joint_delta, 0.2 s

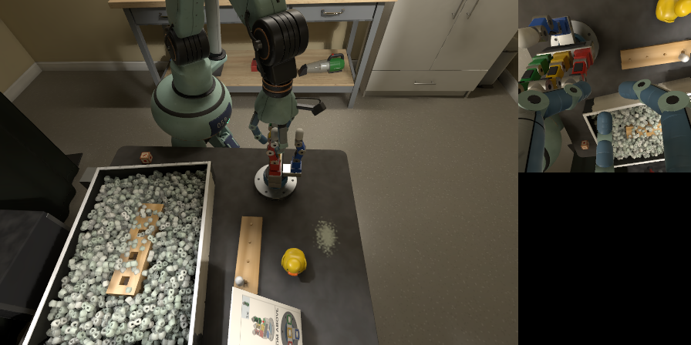R joints 26 15 94 2 65 75, 426 -216 329, -3 -2 -100, -20 -98 3, 35, tips 0 -25 147, 22 13 147, -22 13 146. Torso joints 273. Base. Camera 640 -603 802, -34 49 -81, 86 51 -5

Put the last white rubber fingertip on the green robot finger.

R534557469505469428500i500500500m500500500 B500500500
